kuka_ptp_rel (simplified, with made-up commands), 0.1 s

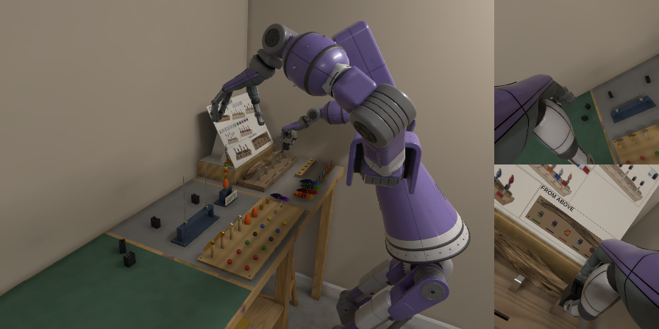R joints 126 91 -113 83 93 -33 -1, 495 -576 101, 15 -1 -99, 98 -14 15, 15, tips 15 26 125, 15 66 126, 7 45 62, -10 42 56. L joints 23 126 37 100 116 -78 30, 433 299 463, 0 0 -100, -100 0 0, 96, tips 15 12 123, 21 -106 124, 4 -106 125, -13 -107 122. Torso joints 439. Base. Camera 118 1155 711, 30 -88 -38, -94 -33 3

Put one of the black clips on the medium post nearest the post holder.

R: GRIP(18.9)
R: SET_thumb({thumb_x -0.1, thumb_y -1.3, thumb_z 0.1})
R: SET_index({index_x -0.1, index_y 1.4, index_z 0.2})
